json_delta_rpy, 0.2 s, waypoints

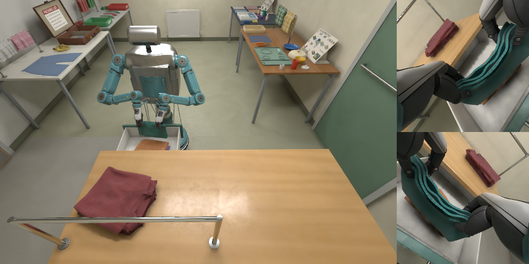R 415 -74 839, -4 0 -100, 100 1 -4, 7, tips 15 35 124, 21 57 124, 4 58 125. L 437 82 839, -4 2 -100, -96 27 4, 6, tips 17 -36 124, 22 -57 124, 5 -57 124. Base. Camera 1414 387 1793, -70 -2 -72, -2 100 -1

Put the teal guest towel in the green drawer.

{"right": {"position": {"x": 1.0, "y": -0.2, "z": -19.1}, "rotation": {"roll": 0.0, "pitch": 2.1, "yaw": 0.0}, "grip": 0.00, "thumb": {"thumb_x": 1.6, "thumb_y": 20.7, "thumb_z": -7.9}, "index": {"index_x": -0.4, "index_y": -10.3, "index_z": -3.9}, "middle": {"middle_x": -0.2, "middle_y": -5.5, "middle_z": -2.6}}, "left": {"position": {"x": 0.8, "y": 0.1, "z": -18.3}, "rotation": {"roll": 0.5, "pitch": 1.7, "yaw": 0.0}, "grip": 0.00, "thumb": {"thumb_x": 0.9, "thumb_y": -20.1, "thumb_z": -8.1}, "index": {"index_x": -1.4, "index_y": 9.9, "index_z": -3.5}, "middle": {"middle_x": -0.3, "middle_y": 5.4, "middle_z": -2.2}}, "base": {"forward": 0.1, "left": 0.2, "turn_left": 0.0}}
